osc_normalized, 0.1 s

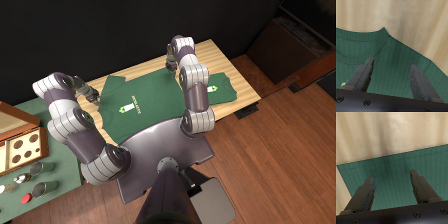R 557 -319 76, -1 0 -100, -100 0 1, 68. L 556 288 74, 0 0 -100, 100 -1 0, 68. Base. Camera -5 -24 835, 32 -15 -94, -42 -91 0

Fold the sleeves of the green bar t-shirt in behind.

[0.053, -0.006, -0.066, 0.000, 0.000, 0.000, -0.45, 0.050, -0.004, -0.065, 0.000, 0.000, 0.000, -0.45, 0.000, 0.000, 0.000]
